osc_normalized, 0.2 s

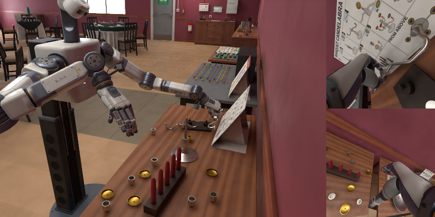R 470 -331 373, 0 0 -100, 94 -34 0, 96, tips 15 -12 123, 21 106 124, 4 106 125, -13 107 122, -28 104 102. L 706 497 78, 12 41 -91, -99 2 -13, 7, tips 15 -31 125, 17 -62 126, 7 -45 63, -10 -43 56, -22 -41 51. Base. Camera 842 -1004 769, -29 87 -40, 95 32 2

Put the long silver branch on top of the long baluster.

[0.000, 0.000, 0.000, 0.000, 0.000, 0.000, -1.00, 0.000, 0.000, 0.000, 0.000, 0.000, 0.000, 0.000, 0.000, 0.000, 0.000, 0.000, 0.000, 0.000, 0.000, 0.000, -0.037, -0.028, 0.059, -0.008, -0.010, 0.000, 1.00, 0.000, 0.000, 0.000, 0.000, 0.000, 0.000, 0.000, 0.000, 0.000, 0.000, 0.000, 0.000, 0.000, 0.000, 0.000, 0.000, 0.000, 0.000]
